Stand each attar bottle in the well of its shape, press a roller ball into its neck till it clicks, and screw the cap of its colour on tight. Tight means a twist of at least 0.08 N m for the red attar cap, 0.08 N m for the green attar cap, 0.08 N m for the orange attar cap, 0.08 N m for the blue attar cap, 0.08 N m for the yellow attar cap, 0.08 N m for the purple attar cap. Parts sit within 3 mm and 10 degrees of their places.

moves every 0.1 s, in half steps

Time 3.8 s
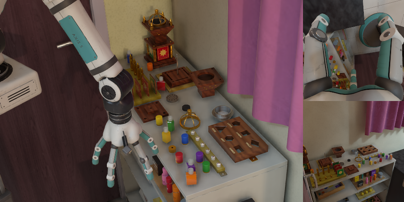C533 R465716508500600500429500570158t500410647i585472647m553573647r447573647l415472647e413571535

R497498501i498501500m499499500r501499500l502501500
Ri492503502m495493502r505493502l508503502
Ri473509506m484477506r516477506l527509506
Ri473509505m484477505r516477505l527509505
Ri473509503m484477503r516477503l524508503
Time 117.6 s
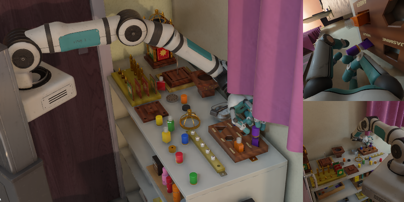C533 R569756585532547418583528549032t500471645i479507587m490486612r484522650l461487646e469665617

Rr500499497
hold
hold
R496496499500490500500
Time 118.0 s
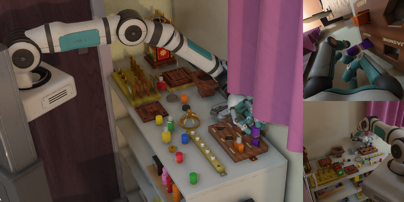C533 R569755585532547418583528549030t500474646i479507587m490486612r485521647l461487646e469665617

R495496496500476500500r500501500
R494496494501462498500
R492496493501454498500
R490496492499448497500
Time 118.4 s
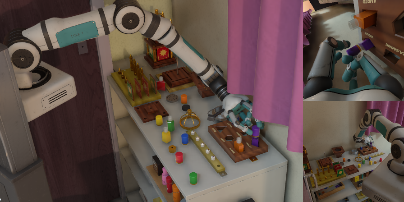C533 R569755584552547429568527568030t500474646i479507587m490486612r485521647l461487646e468651614

R492496493499448497500
R492498493499450497500
R494498494499450497500
R496498494501450503500
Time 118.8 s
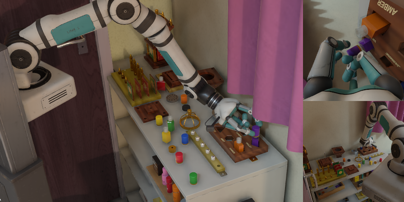C533 R568755584576545453538527588030t500474646i479507587m490486612r485521647l461487646e466641606

R498496493504450508500
R498494493504452512500
R498494493504456514500
R500494494502458513500
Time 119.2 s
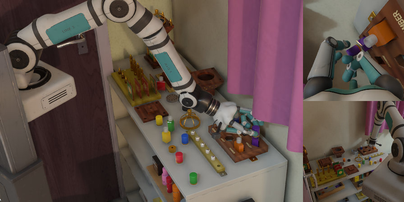C533 R568755583583553482504526596030t500474646i479507587m490486612r485521647l461487646e465634595

R500494494501458509500
R500494494502460507500
R500494494500462506500
R502494494499462504500
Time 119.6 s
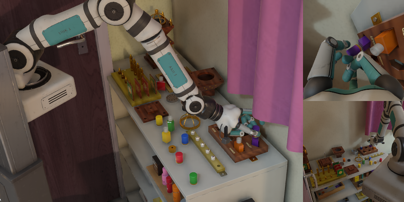C533 R568755582581558507474525593030t500474646i479507587m490486612r485521647l461487646e463632585

R500498494499460502500
R500498494501460503500
R499498496501458503500
R501496496499456502500
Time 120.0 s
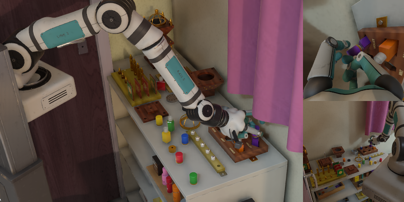C533 R569755582575559530448525582030t500474646i479507587m490486612r485521647l461487646e463635577

R501496496500452500500
R502498494501448498500
R500500494504448495500
R502500494507448492500
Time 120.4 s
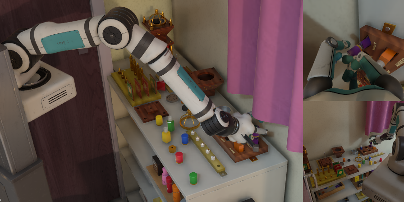C533 R569755581560558555422525558030t500474646i479507587m490486612r485521647l461487646e464645569

R501500496511452491500
R501500496511456491500
R501500498511462493500
R501500498510470495500
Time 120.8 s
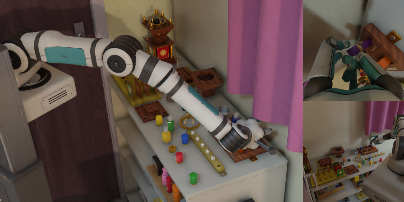C533 R570755581541550576409526531030t500474646i479507587m490486612r485521647l461487646e466665563

R501498498506482496500
hold
hold
hold
